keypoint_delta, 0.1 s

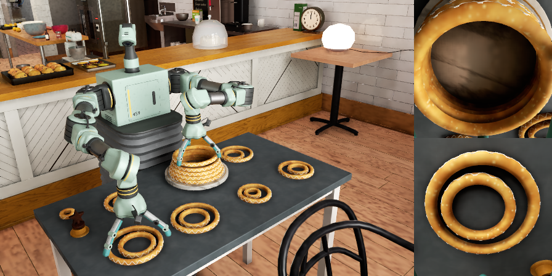R -245 721 936, 0 100 0, -100 0 7, 142, tips 0 -106 130, 92 53 131, -92 53 131. L -66 671 1375, 2 100 0, 99 -2 -16, 142, tips 0 94 138, 83 -48 137, -83 -48 137. Base. Camera 759, -1 40 92, 100 3 0

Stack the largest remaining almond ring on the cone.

R500509502t500504503i496497502m504497502 L501506499500500501500499501t500494503i493504504m506504504 B500500500
